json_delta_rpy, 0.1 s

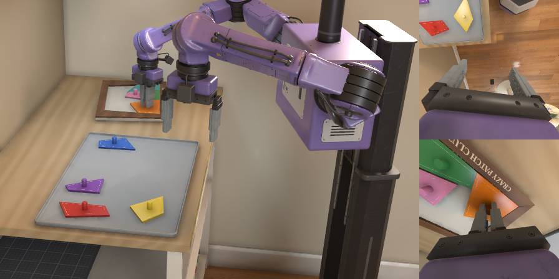R 481 -433 837, 1 0 -100, -68 73 -1, 13. L 464 349 1091, 0 0 -100, -87 50 0, 94. Camera 681 1650 1685, -18 -89 -42, -98 17 5

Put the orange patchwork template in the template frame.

{"right": {"grip": 0.08}}
